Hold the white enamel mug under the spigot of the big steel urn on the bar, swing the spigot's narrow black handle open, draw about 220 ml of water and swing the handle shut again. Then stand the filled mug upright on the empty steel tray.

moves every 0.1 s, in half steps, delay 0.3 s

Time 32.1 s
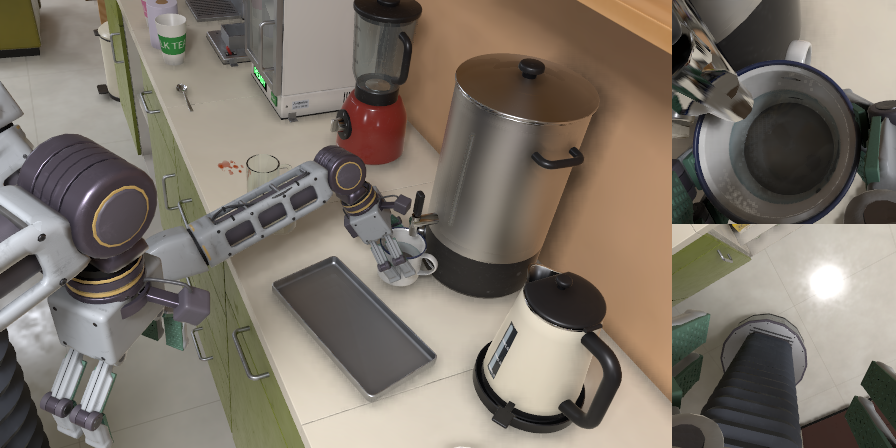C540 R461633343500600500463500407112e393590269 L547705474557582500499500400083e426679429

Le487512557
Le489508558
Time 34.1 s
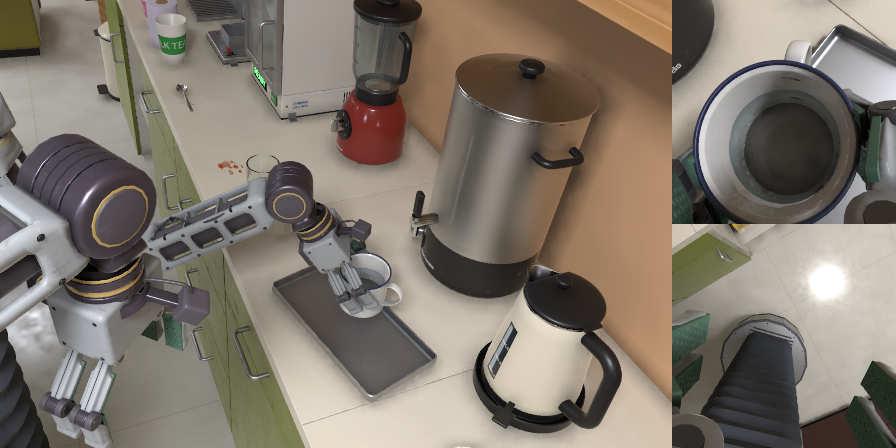C540 R461633343500600500463500407112e393590269 L526698444557582499498500400083e401693441

hold
hold
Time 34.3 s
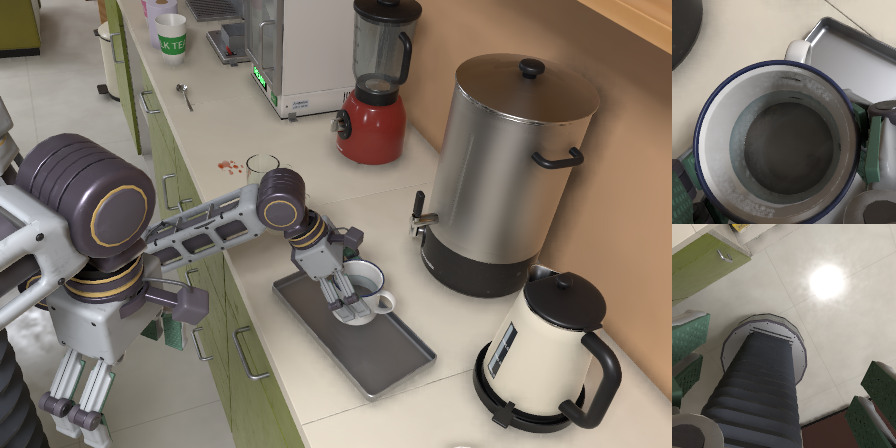C540 R461633343500600500463500407112e393590269 L524699442557582499497500400083e399694440

L496500500
L496508500
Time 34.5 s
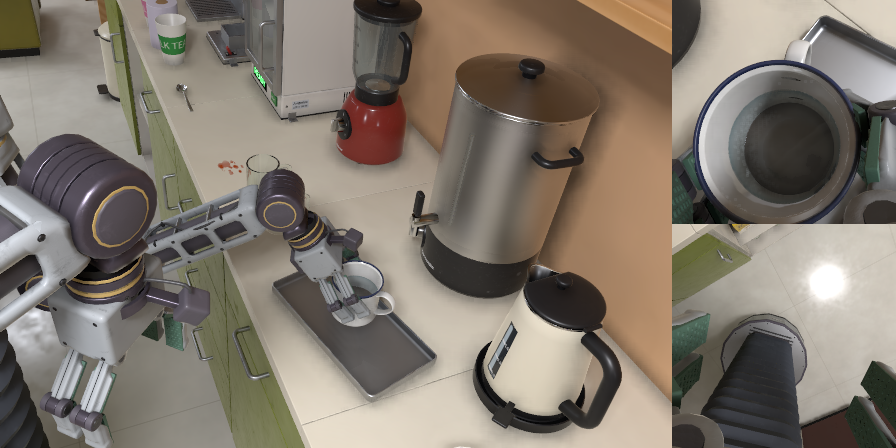C540 R461634343500600500463500407112e393590269 L524699441557582498497500400083e399694440

L496518498
L496524498
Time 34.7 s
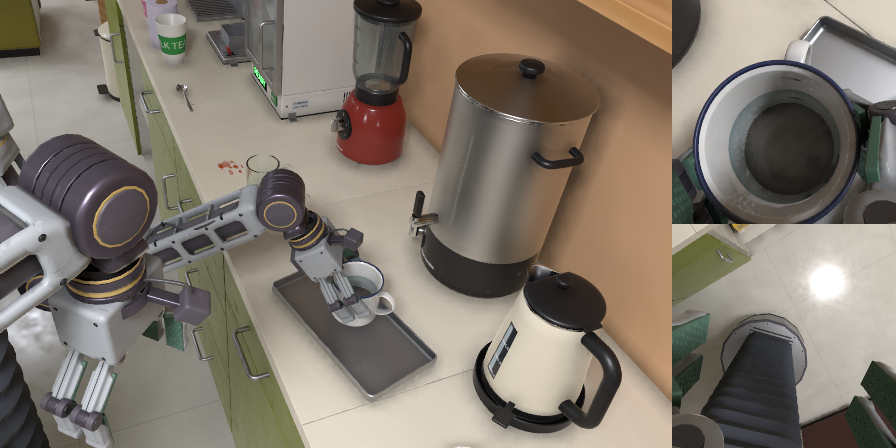C540 R461634343500600500463500407112e393590269 L524699441557582498497500400083e399694440

L496526498
L496520500e493500492
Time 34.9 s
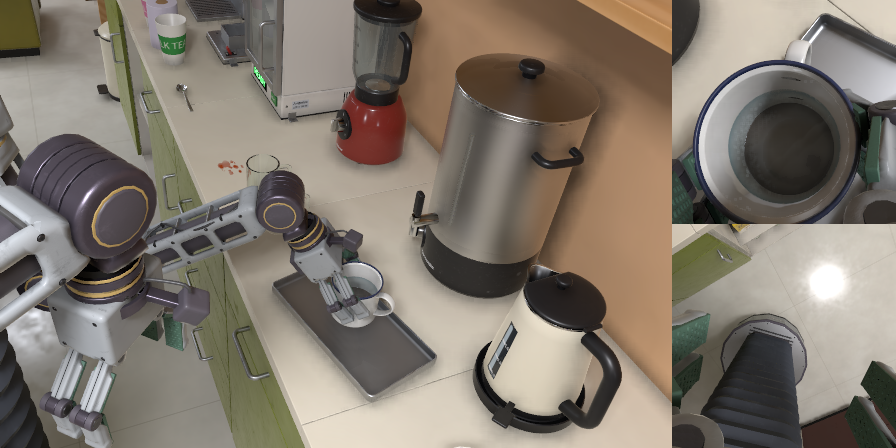C540 R461633343500600500463500407112e393590269 L523700441557582498497500400083e398694440

L496510500
hold
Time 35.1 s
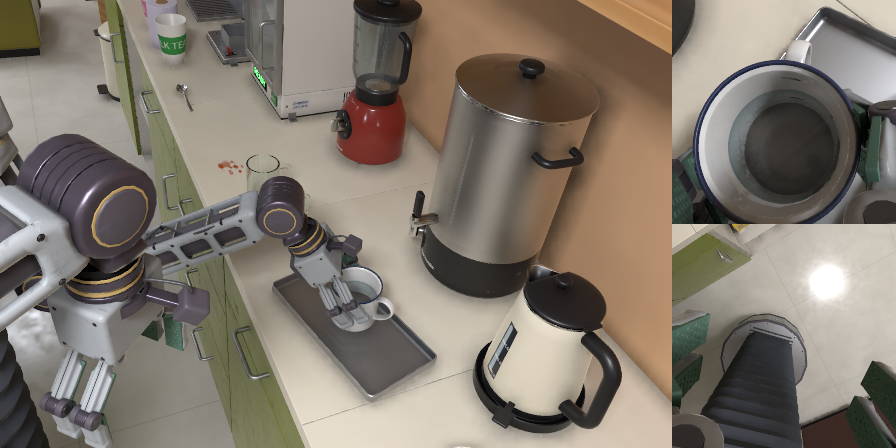C540 R461633343500600500463500407112e393590269 L524702441557582498497500400083e397694440

L496496498
hold
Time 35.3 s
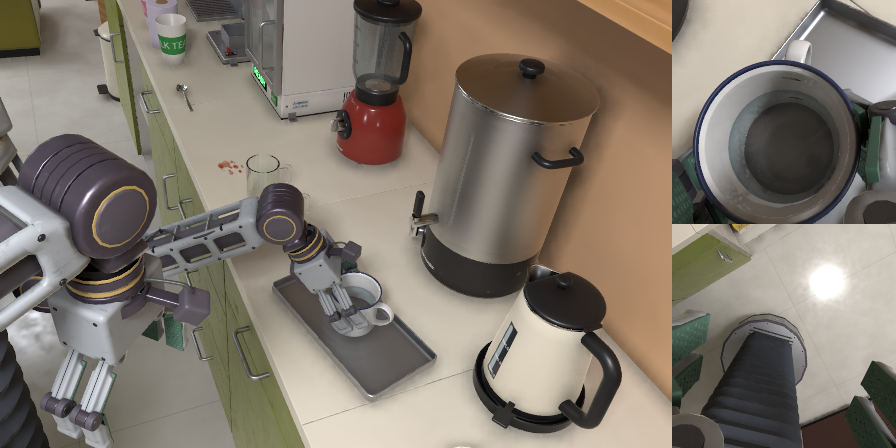C540 R461633343500600500463500407112e393590269 L524706441557582498497500400083e396694440

L496496498500500500528
L496498498
